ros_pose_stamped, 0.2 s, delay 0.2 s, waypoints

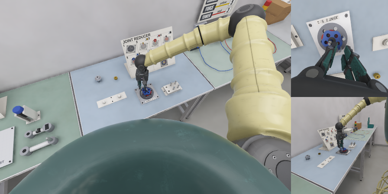R 661 -107 79, 0 0 -100, 29 96 0, 23. Base. Head -12 60. Camera 117 -15 852, 50 -10 -86, -21 -98 0
pose: {position: {x: 0.6613, y: -0.1074, z: 0.0793}, orientation: {x: 0.149, y: 0.989, z: 0.000, w: 0.000}}
gripper: {position: 0.0230}
base: {forward: 0.0000, left: 0.0000, turn_left: 0.000}
head: {pan: -0.207, tilt: 1.038}

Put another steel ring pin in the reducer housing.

pose: {position: {x: 0.6649, y: -0.1388, z: 0.1093}, orientation: {x: 0.146, y: 0.989, z: -0.002, w: -0.002}}
